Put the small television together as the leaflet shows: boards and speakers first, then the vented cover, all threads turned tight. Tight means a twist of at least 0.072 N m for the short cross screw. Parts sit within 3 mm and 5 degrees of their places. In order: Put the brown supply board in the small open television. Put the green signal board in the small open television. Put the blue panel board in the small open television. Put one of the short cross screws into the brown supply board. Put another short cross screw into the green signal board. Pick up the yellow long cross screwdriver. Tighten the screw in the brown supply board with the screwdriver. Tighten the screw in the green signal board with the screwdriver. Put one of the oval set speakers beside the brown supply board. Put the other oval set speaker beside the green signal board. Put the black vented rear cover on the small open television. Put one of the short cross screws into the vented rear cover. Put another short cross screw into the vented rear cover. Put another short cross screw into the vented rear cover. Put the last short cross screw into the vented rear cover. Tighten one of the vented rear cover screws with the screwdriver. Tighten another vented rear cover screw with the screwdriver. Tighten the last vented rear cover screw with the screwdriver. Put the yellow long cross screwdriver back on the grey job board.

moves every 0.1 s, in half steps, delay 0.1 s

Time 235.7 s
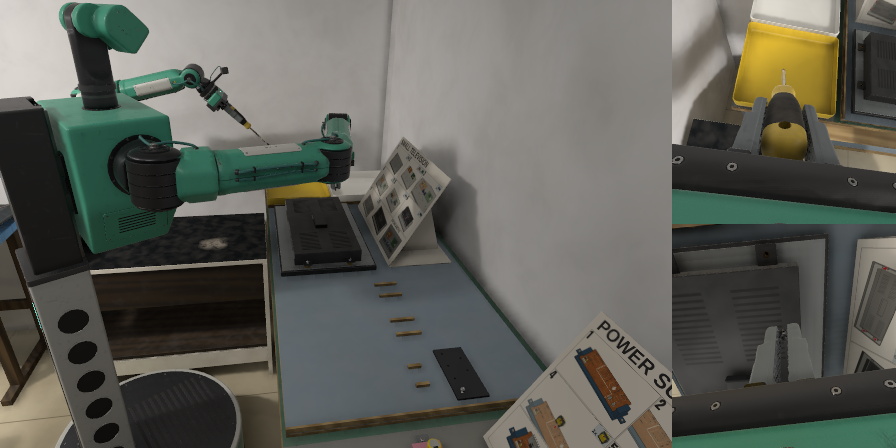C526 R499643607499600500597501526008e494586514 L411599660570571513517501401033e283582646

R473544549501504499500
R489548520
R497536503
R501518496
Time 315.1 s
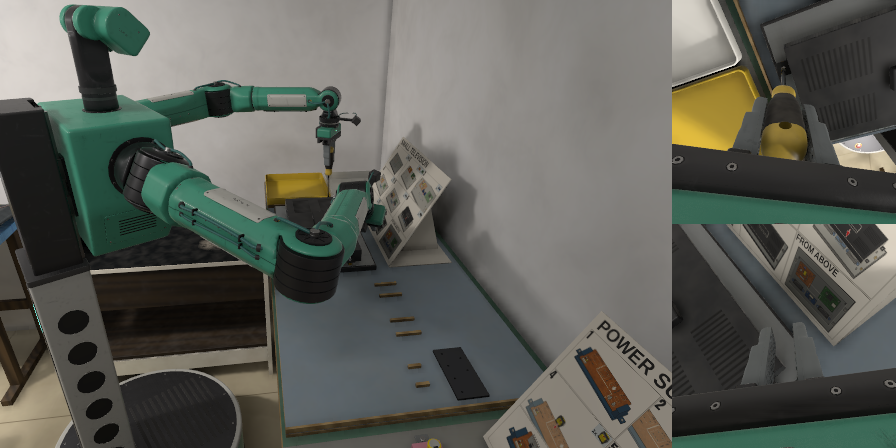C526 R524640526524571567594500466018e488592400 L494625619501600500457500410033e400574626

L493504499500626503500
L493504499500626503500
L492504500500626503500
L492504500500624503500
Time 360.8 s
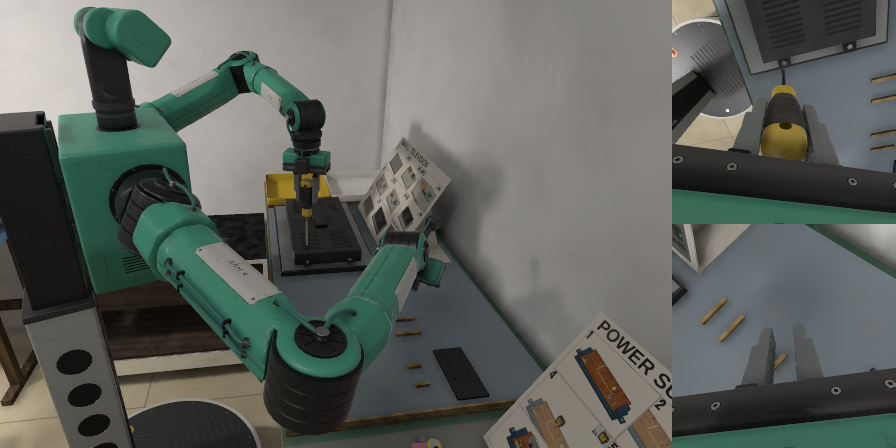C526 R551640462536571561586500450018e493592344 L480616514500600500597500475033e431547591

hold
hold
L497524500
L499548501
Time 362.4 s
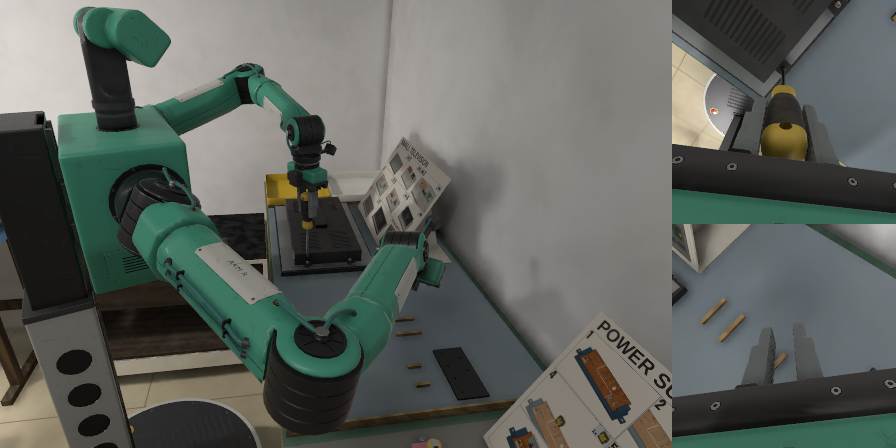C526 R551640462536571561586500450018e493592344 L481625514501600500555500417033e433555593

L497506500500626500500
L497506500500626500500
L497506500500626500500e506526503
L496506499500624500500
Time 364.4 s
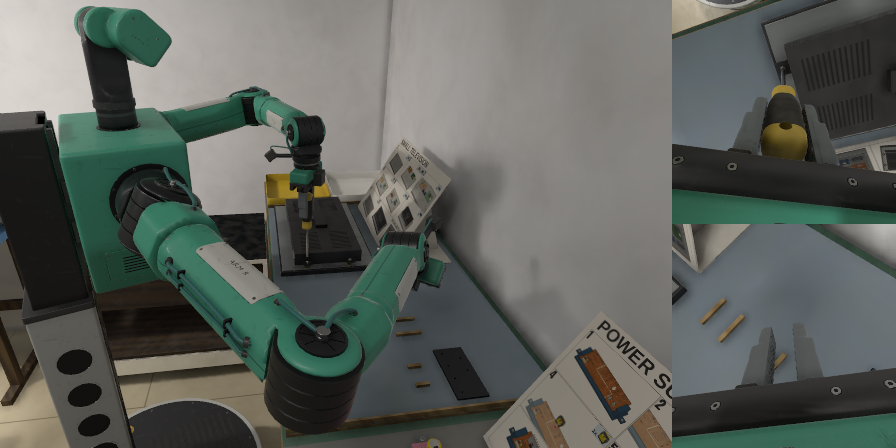C526 R551640462536571561586500450018e493592344 L480624514499600501528499596033e436573595

L496496499500404500500
L497496500499386499500e497486500
L500498500499378499500
L499498499500376500500
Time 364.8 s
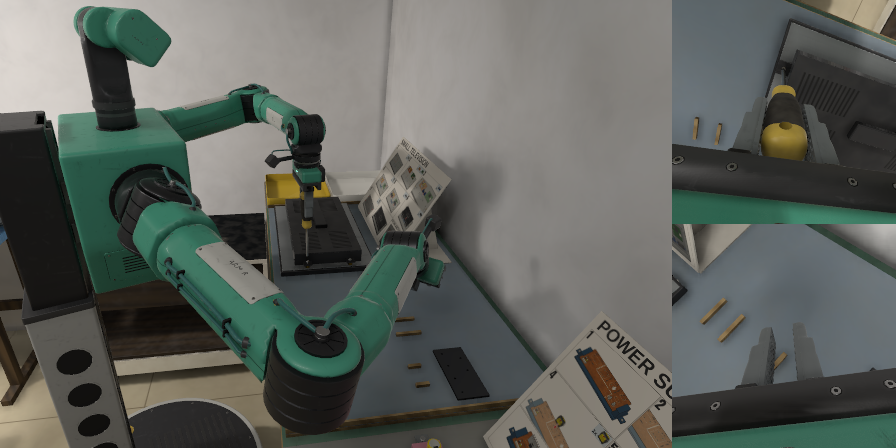C526 R551640462536571561586500450018e493592344 L480624514499600500458500591033e436570595

L499498499500378500500
L499496501500376500500e498478496
L499498501500376500500
L499498501499376499500
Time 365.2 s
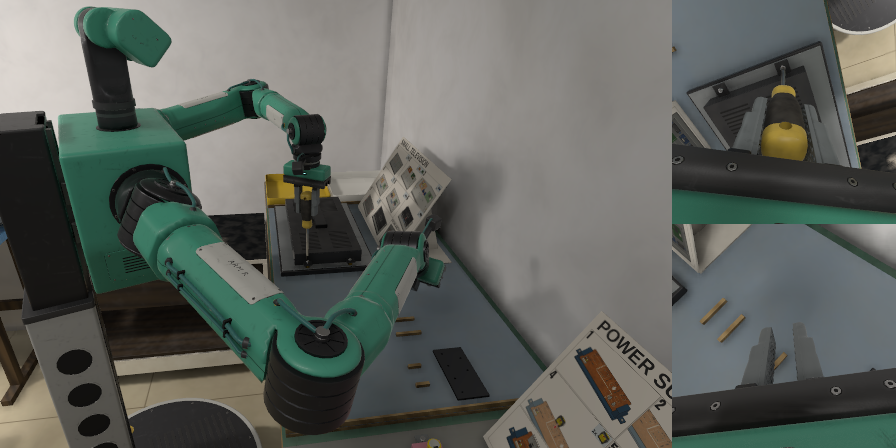C526 R551640462536571561586500450018e493592344 L480624513499600500403499524033e435567594

L499498501499376499500
L499498501500376500500
L499498501500376500500e497478497
L499496501500376500500
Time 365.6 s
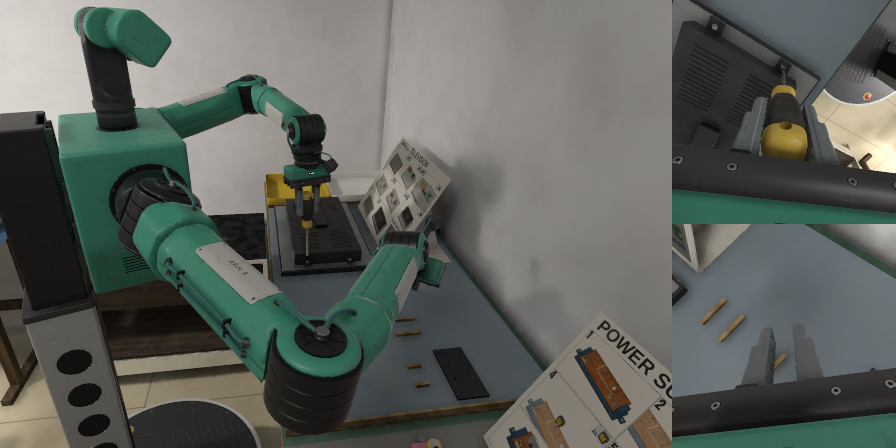C526 R551640462536571561586500450018e493592344 L481624514500600499420499440033e434563594

L497496503500374500500
L497498503500376500500
L497498503500376500500e496474496
L497498503500376500500
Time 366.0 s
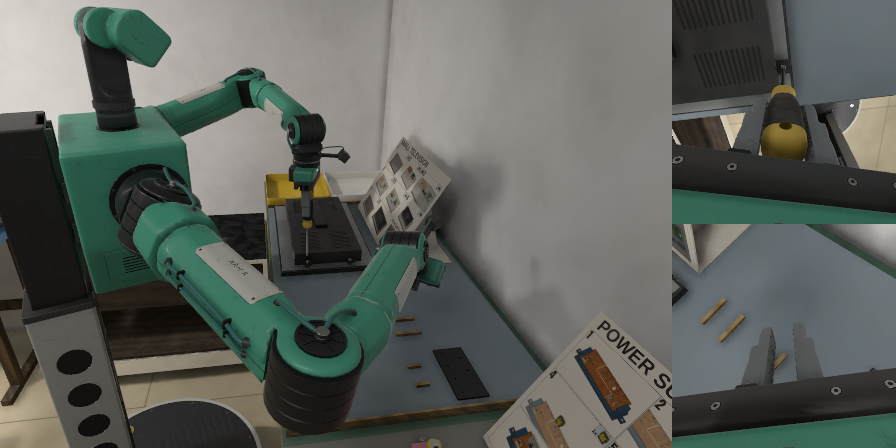C526 R551640462536571561586500450018e493592344 L481624514500600499497499400033e434559593

L496498502500374500500
L496498502500376500500
L496498502500376500500e495468490
L496498502500384500500
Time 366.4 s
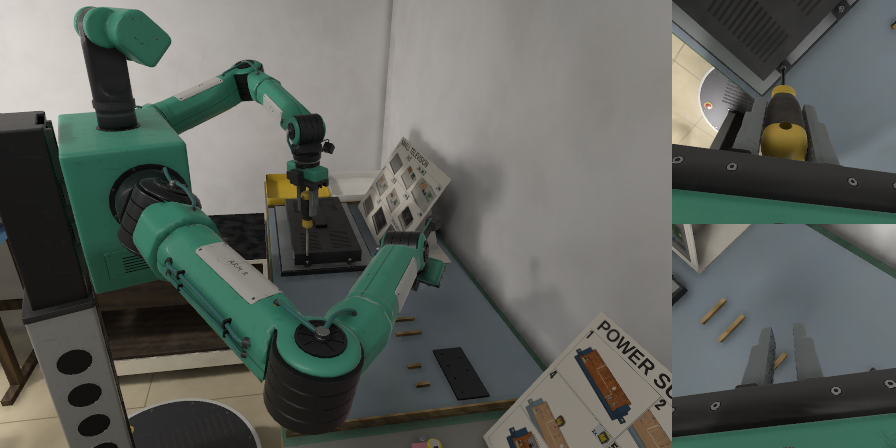C526 R551640462536571561586500450018e493592344 L481624514500600500577500436033e433553592

L496496502500426500500
L496496502500472500500
L497498503500494500500
hold
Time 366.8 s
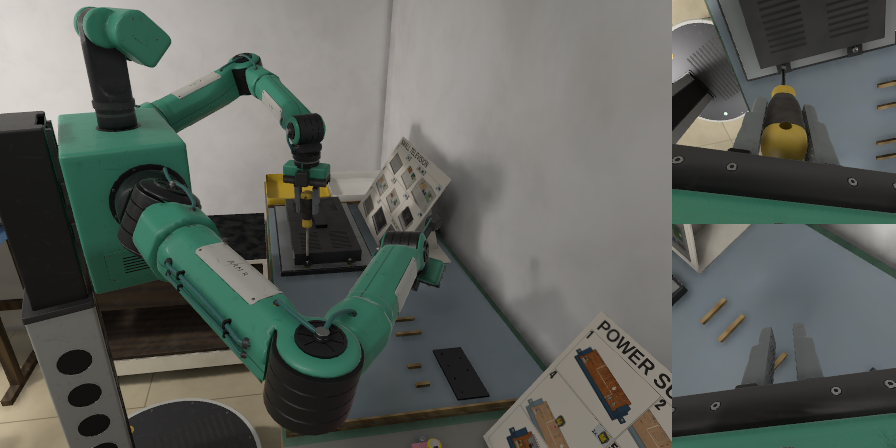C526 R551640462536571561586500450018e493592344 L481624514500600501597500475033e432548591

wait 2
L499498499
L499506499
L497512500500506500500
L497510500500532500500
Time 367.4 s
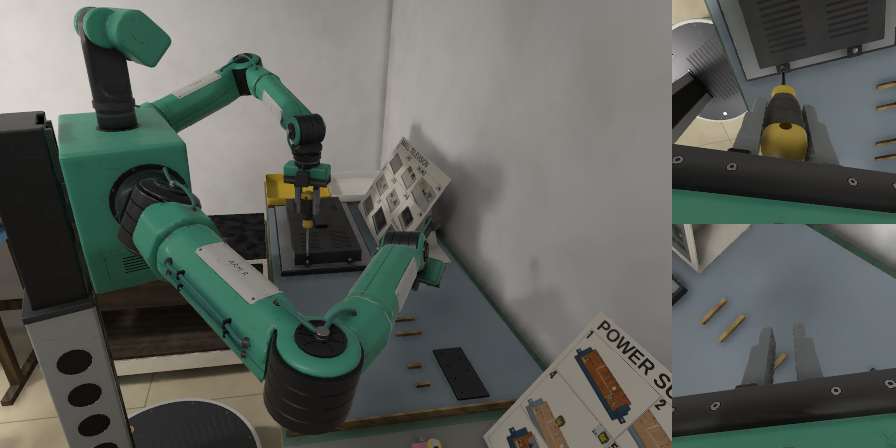C526 R551640462536571561586500450018e493592344 L481624514500600501597500476033e432549590

L497504500499566499500
L497504500499596499500
L496504499500614500500
L497504497500624500500e506526505
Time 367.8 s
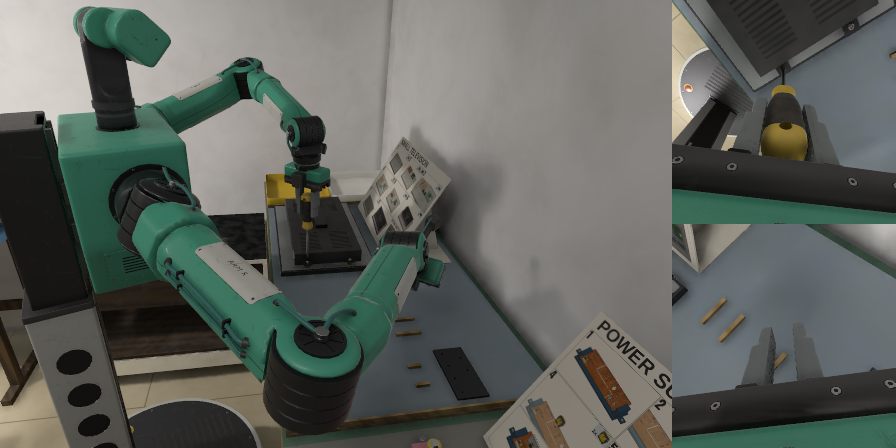C526 R551640462536571561586500450018e493592344 L481625514501600500579500439033e433552592

L497504497500626500500
L496504499499626501500
L496504499499626501500
L493504499499626501500
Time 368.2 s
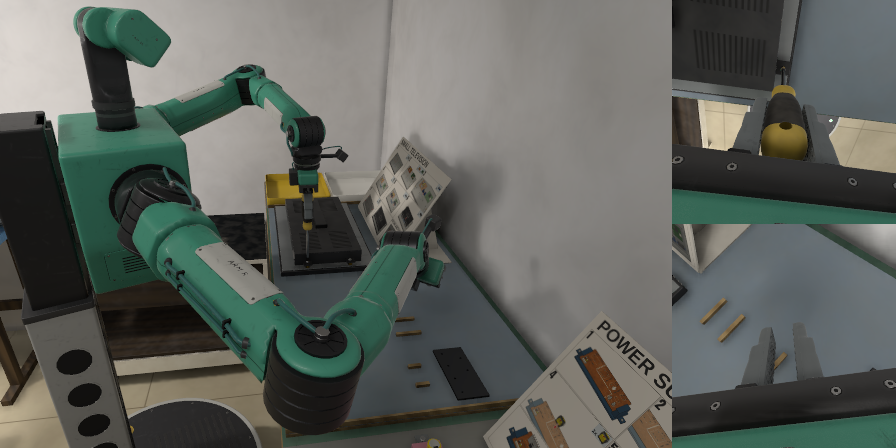C526 R551640462536571561586500450018e493592344 L481625514501600500502500400033e434557593

L493504499499624501500
L493504499499624501500e503526506
L493504499499626501500
L494504500499626501500
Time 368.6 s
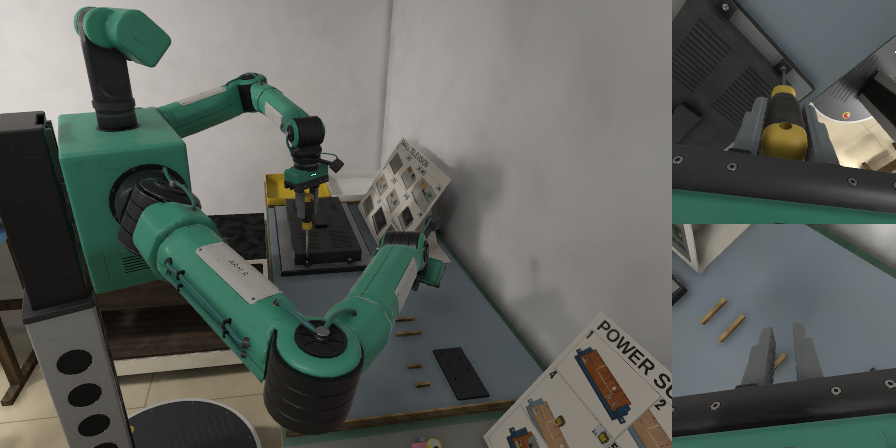C526 R551640462536571561586500450018e493592344 L481625513501600500423500436033e434562594

L493504502500626503500
L493504502500626503500e504520501
L493504502500626500500
L493504502501626501500
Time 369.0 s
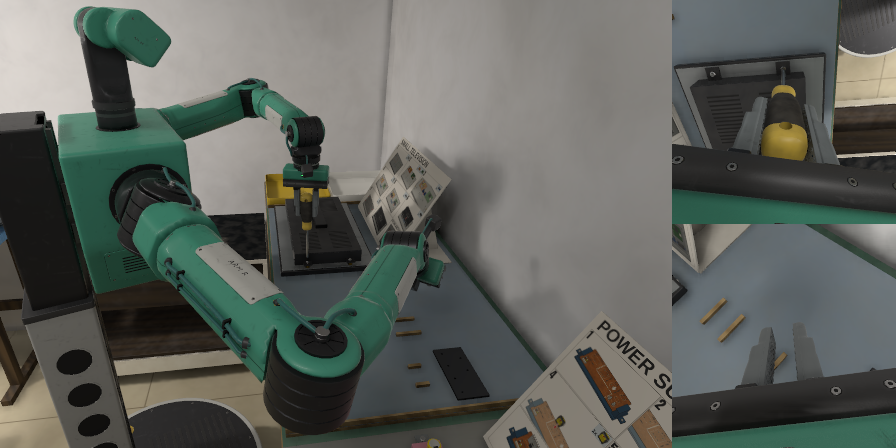C526 R551640462536571561586500450018e493592344 L480625513500600500402500520033e435566594

L494506503500626503500
L496506504500626503500
L496506504500626503500e501516501
L496506502501626501500
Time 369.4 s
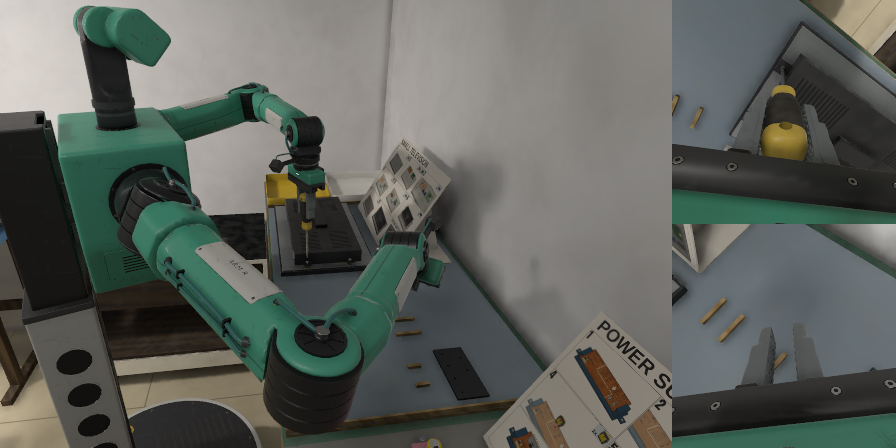C526 R551640462536571561586500450018e493592344 L480625514500600500455500589033e435570595

L496504502501618501500
L496498502501576501500
L496490502499524501500
L496490502499472501500
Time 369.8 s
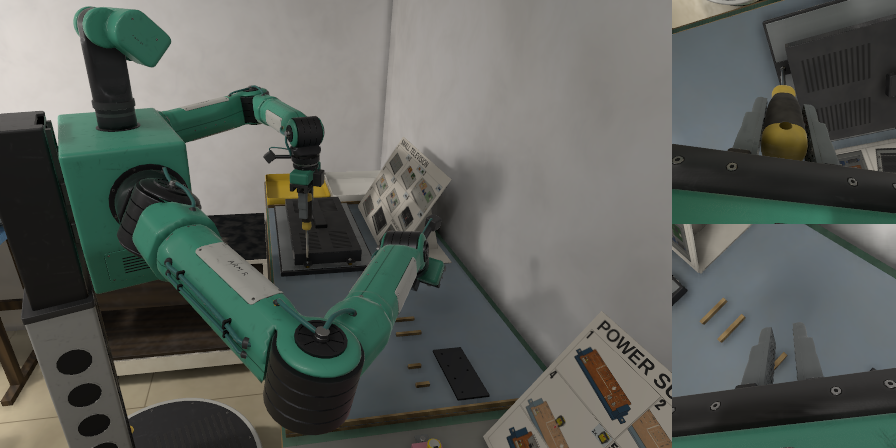C526 R551640462536571561586500450018e493592344 L480625514500600501529499596033e435572595

L497492500500436503500
L496496499500406500500e501486496
L496498499500386500500
L496498499500378500500
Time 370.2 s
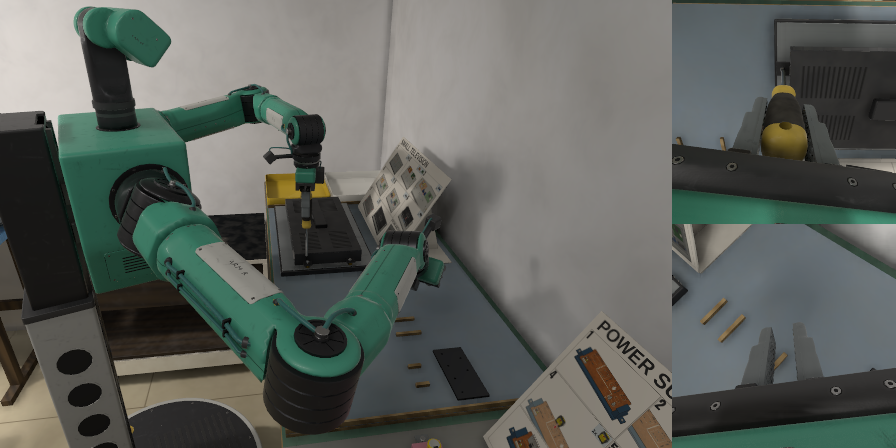C526 R551640462536571561586500450018e493592344 L480624514499600500489499599033e435570595

L499498499500376500500e499482499
L499498499500376500500
L499498499499376499500
L499498499499376499500
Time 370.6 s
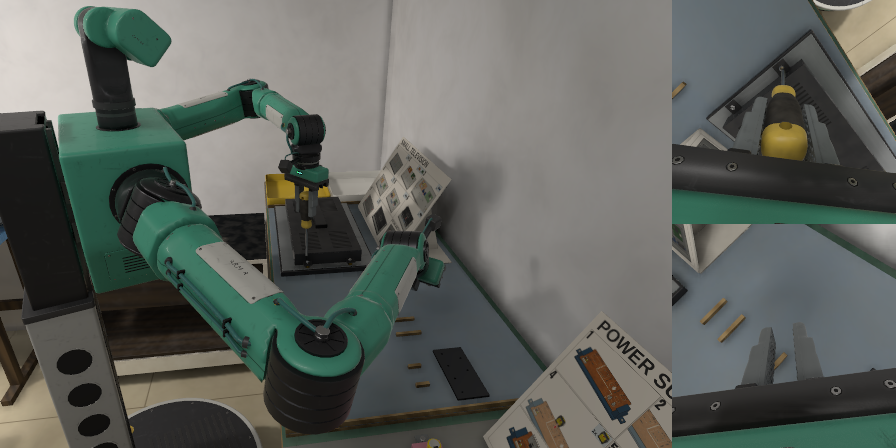C526 R551640462536571561586500450018e493592344 L480624514499600500416499555033e435566594

L500496500500376500500e498478496
L500496500500376500500
L497498500500376500500
L497498500500376500500
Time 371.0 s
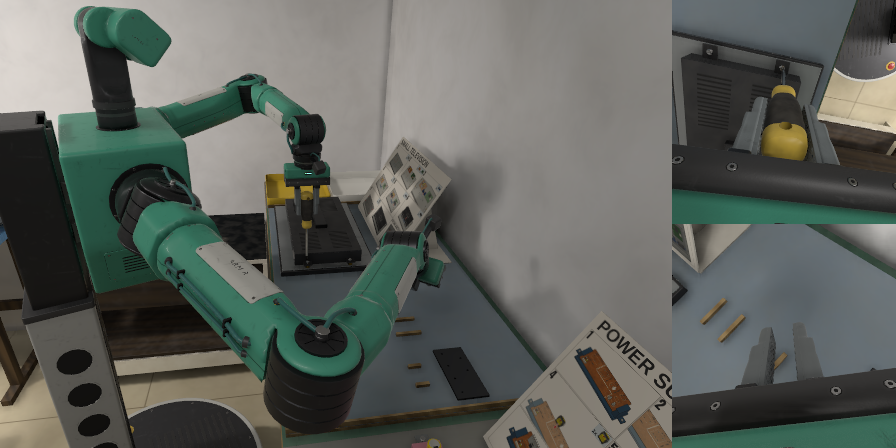C526 R551640462536571561586500450018e493592344 L480624513499600499405499469033e434562594

L499498501500376500500
L500498503500376500500e497470492
L500498503500376500500
L499496501500376500500
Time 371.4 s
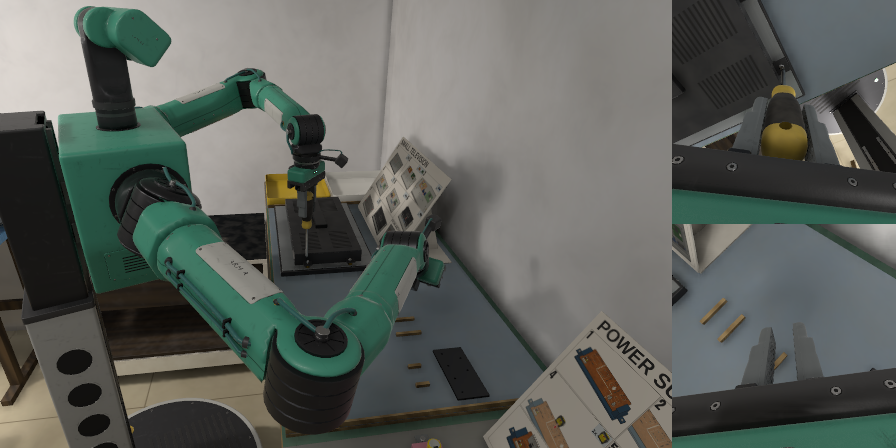C526 R551640462536571561586500450018e493592344 L481624513500600499465499406033e434558593

L497498503500376500500
L497498503500376500500
L497498503500376500500
L497496503500376500500
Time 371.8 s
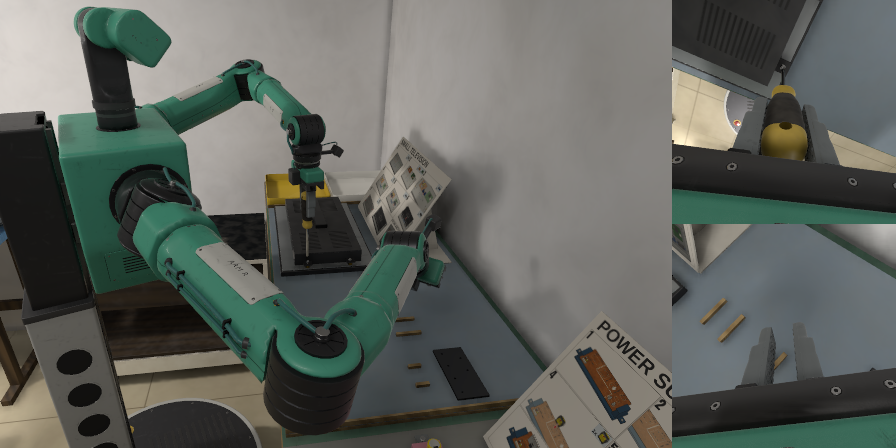C526 R551640462536571561586500450018e493592344 L481624514500600500552500414033e433552592

L496496504500384500500e495468487
L496498502500426500500
L497498500500470500500
hold
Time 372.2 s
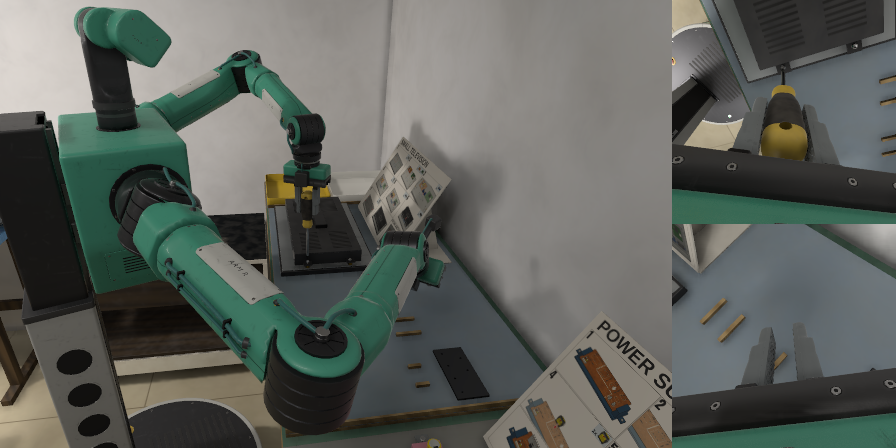C526 R551640462536571561586500450018e493592344 L481624514500600500596500473033e432546590

hold
L497498503
hold
L496506502
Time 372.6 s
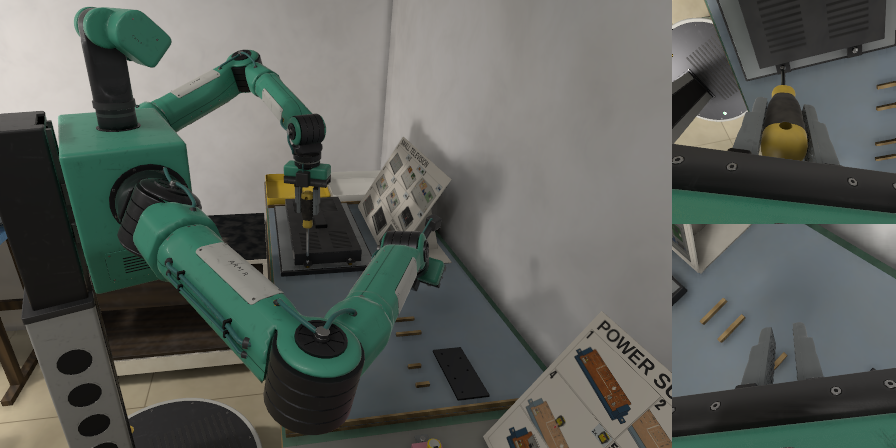C526 R551640462536571561586500450018e493592344 L481624514500600500597500476033e432546590

L496512502500506500500
L497510500500532500500
L499504501500566500500
L497504500500596500500
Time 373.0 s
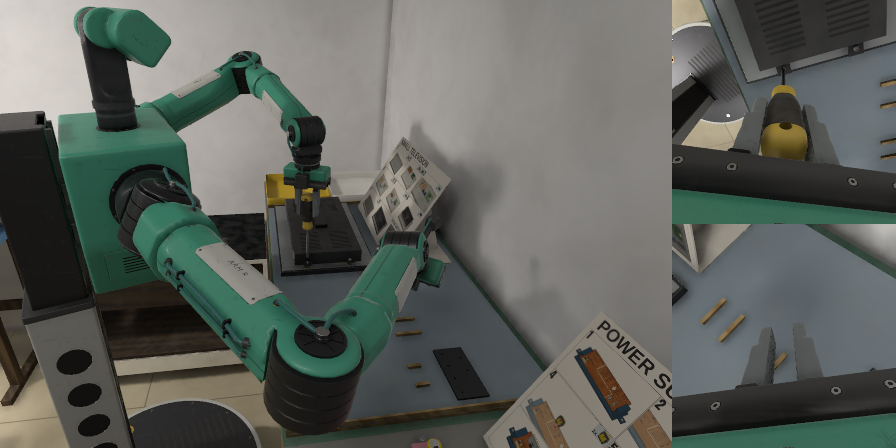C526 R551640462536571561586500450018e493592344 L481625514500600500594500467033e432548590

L497504500500614500500
L496504499500624500500e506530508
L496504499500626500500
L496504499500626500500
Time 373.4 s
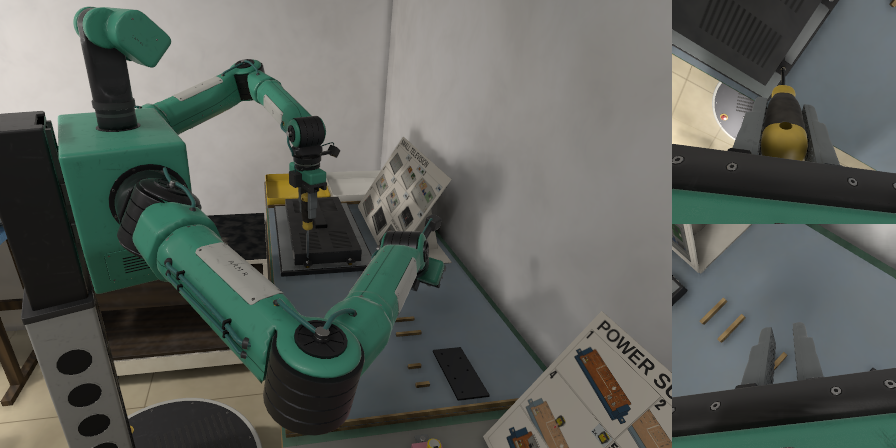C526 R551640462536571561586500450018e493592344 L481625514500600500545500411033e433553592

L496504499500624500500
L494504500499624501500e504530507
L494504500500626500500
L493504499500626500500
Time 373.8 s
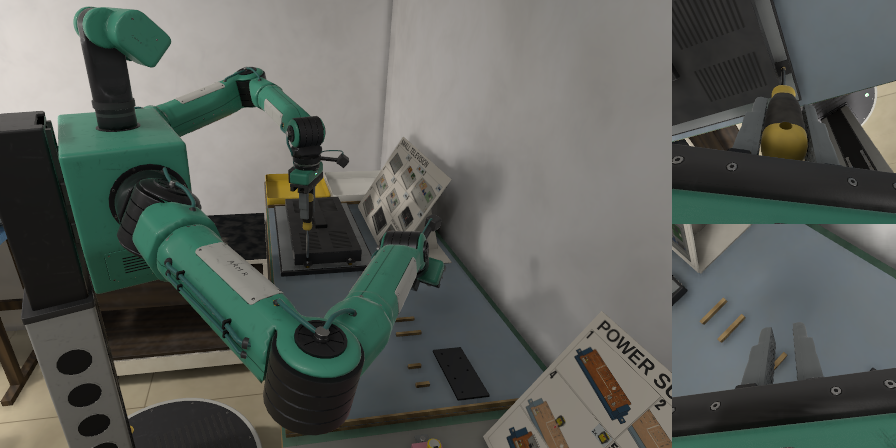C526 R551640462536571561586500450018e493592344 L481625514501600499449500414033e434560594

L493504499501626501500
L493504502500626503500e504520501
L493504502500626503500
L493504502501626501500
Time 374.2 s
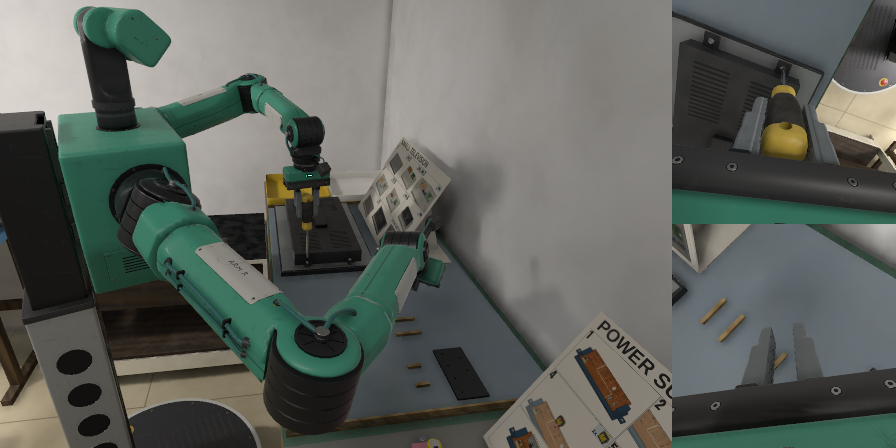C526 R551640462536571561586500450018e493592344 L480625513500600500403500476033e434563594

L493504502501626501500
L494506503500626503500
L495506506500626503500e502522504
L496506504501624501500e504514498
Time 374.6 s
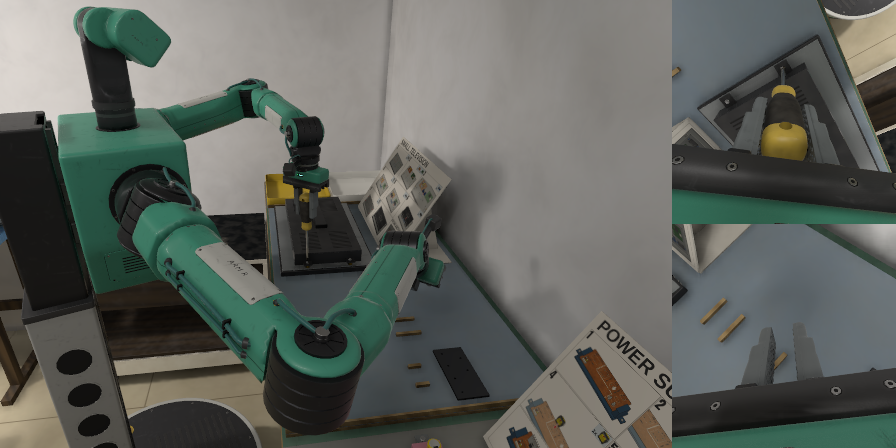C526 R551640462536571561586500450018e493592344 L480625514500600500421500561033e435567595

L496506504501624501500
L496506504501626501500
L496504504501618501500
L497498503501576501500
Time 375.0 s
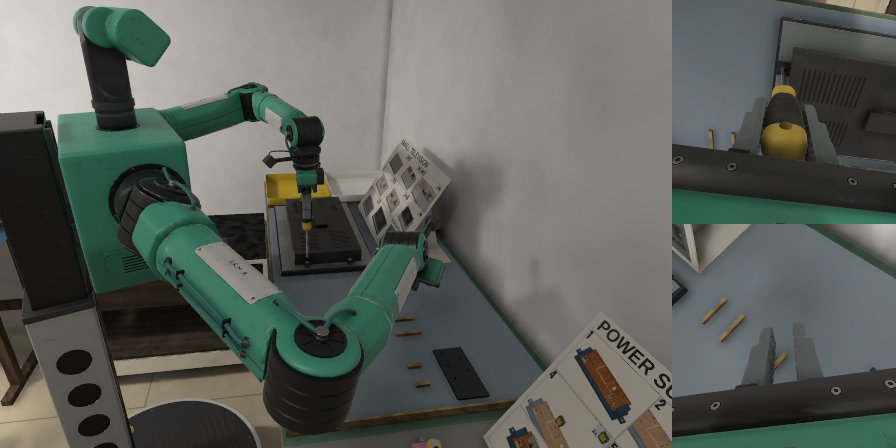C526 R551640462536571561586500450018e493592344 L480625514500600500498500600033e435570595

L496490502501524501500
L496490502501474501500
L494492500500436500500
L496496499500404500500e500484497
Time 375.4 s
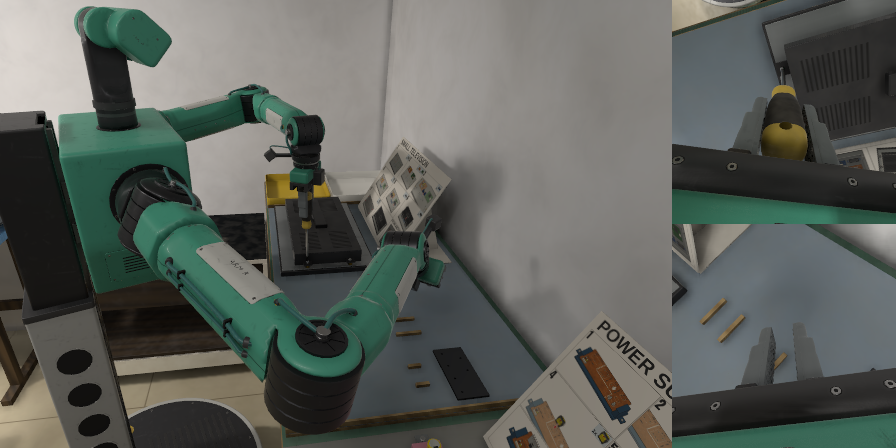C526 R551640462536571561586500450018e493592344 L480624514500600501522499597033e435571595

L497498497500386500500
L499498499500378500500
L499498499499376499500e497486500
L499496499499376499500
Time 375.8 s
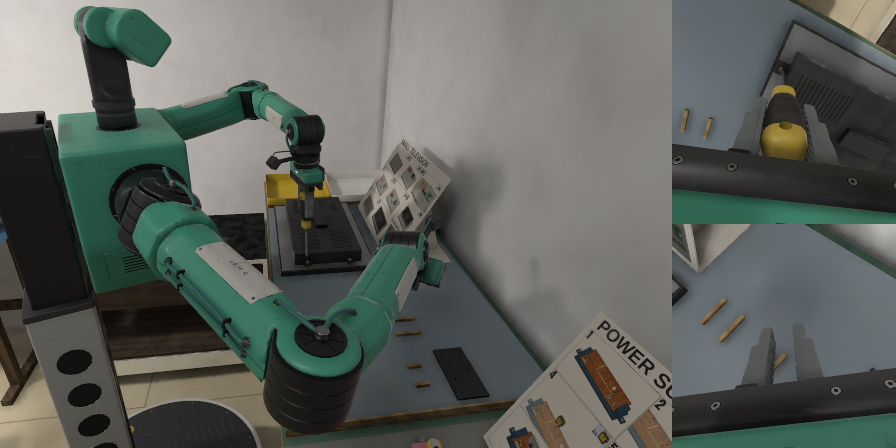C526 R551640462536571561586500450018e493592344 L480624514499600501448499586033e435567595

L497498497500378500500
L499498499500376500500e498478496
L500498500499376499500
L499496501499376499500
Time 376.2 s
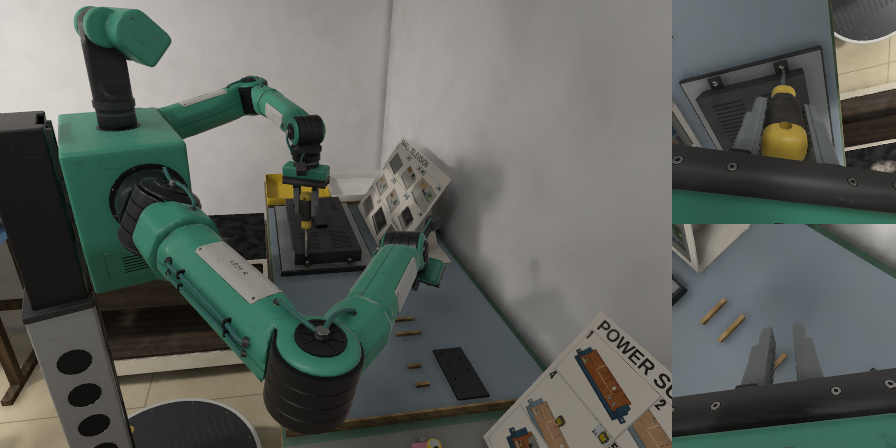C526 R551640462536571561586500450018e493592344 L480624513499600500401499513033e435563594

L499498501500376500500
L499498501500376500500e498476493
L500498500500376500500
L499496501500376500500
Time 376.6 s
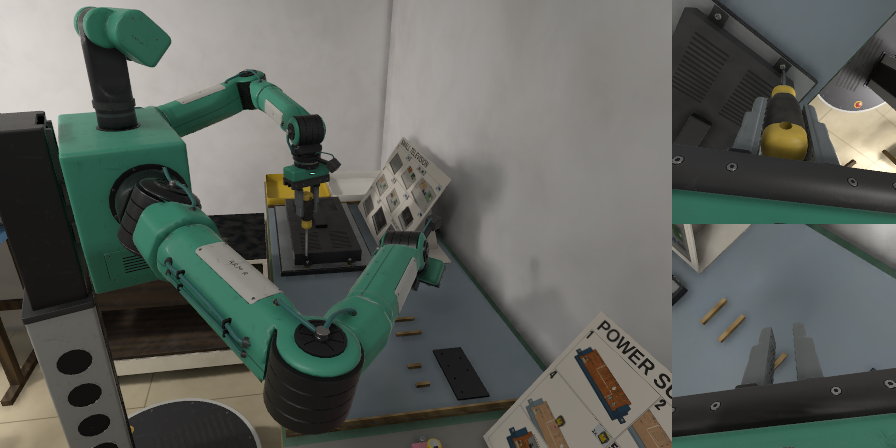C526 R551640462536571561586500450018e493592344 L480624514500600499428499431033e434559593

L500498503500376500500
L499498504499376499500e496472493
L497498503499376499500
L497496503500376500500
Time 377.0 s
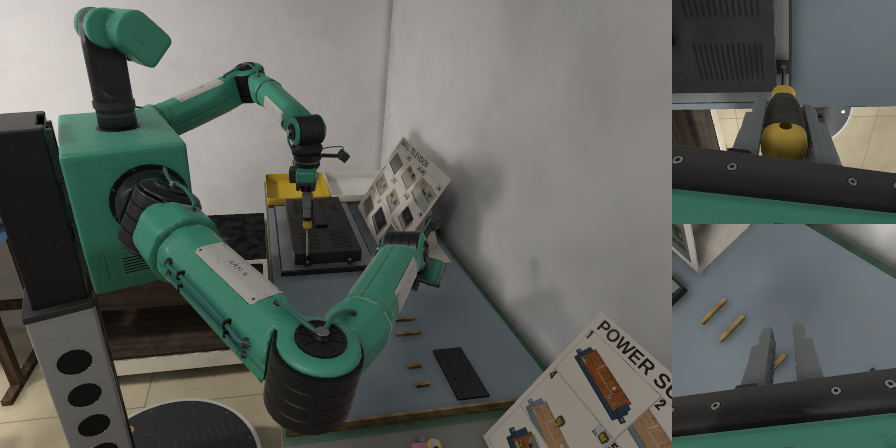C526 R551640462536571561586500450018e493592344 L481624514500600499509499400033e433554592

L497498503500376500500
L497498503500374500500e497466486
L494498503500384500500
L496496502500426500500
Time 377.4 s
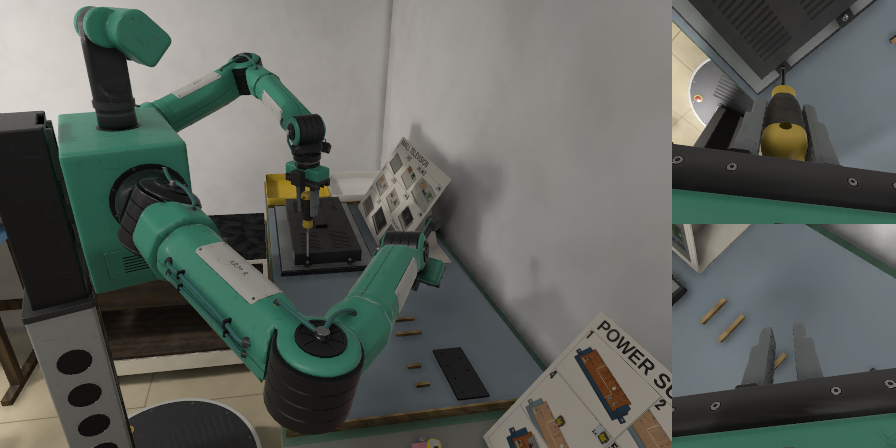C526 R551640462536571561586500450018e493592344 L481624514501600500584499445033e432547590

L496498502500470500500
hold
hold
L497498500
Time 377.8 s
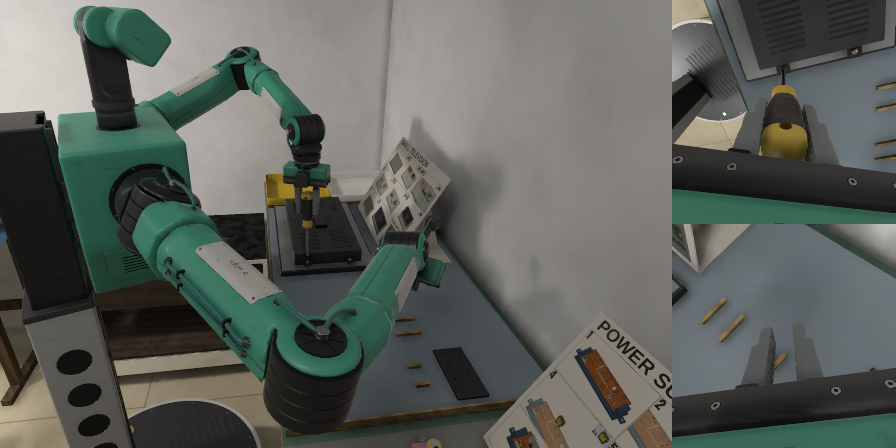C526 R551640462536571561586500450018e493592344 L481624514500600501597500476033e431544589

L499498499
L499504499
L497510500500506500500
L497510500500532500500
L497504500499566499500
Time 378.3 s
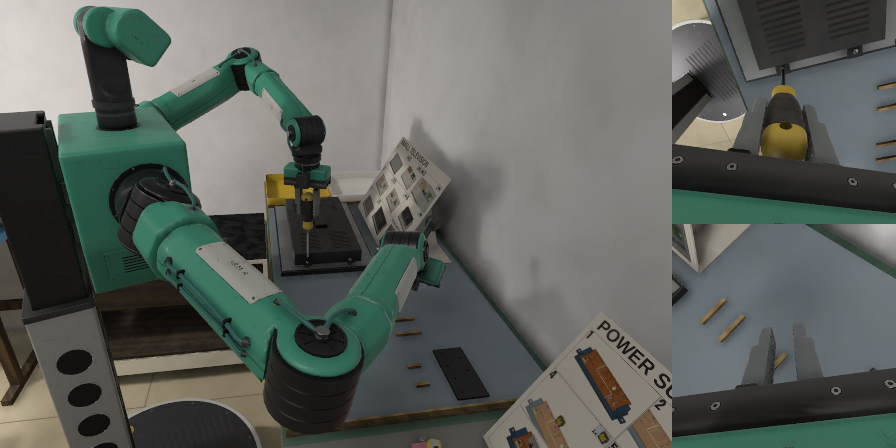C526 R551640462536571561586500450018e493592344 L481625514500600501597500474033e432545589

L497504500499596499500
L497504500500614500500
L499504499500624500500e506532508
L497504500500626500500
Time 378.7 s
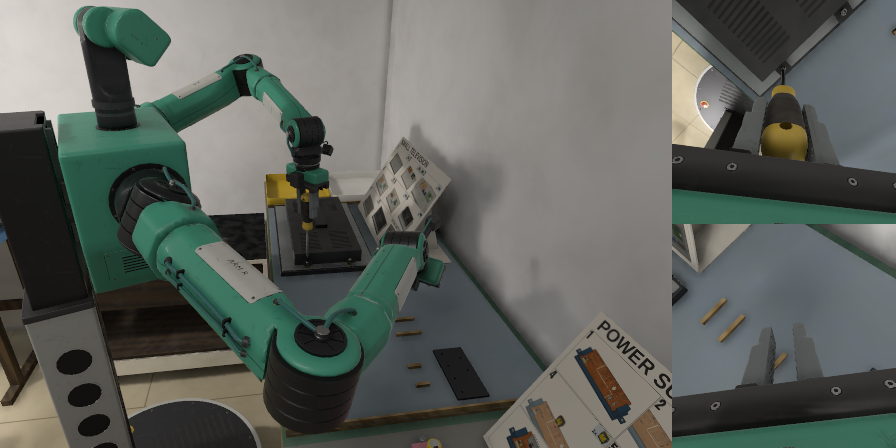C526 R551640462536571561586500450018e493592344 L481625514501600500564500423033e433550591

L496504499500626500500
L496504499500626500500
L494504500500626500500e506530505
L496504502499624501500
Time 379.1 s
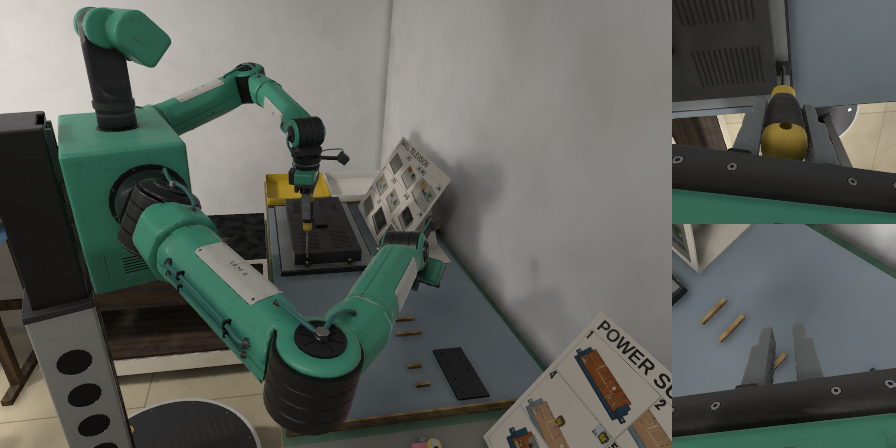C526 R551640462536571561586500450018e493592344 L481625513501600500479500402033e434556592

L496504502500626500500
L494504500501626501500
L494504500500626500500e504524504
L496504502500626500500
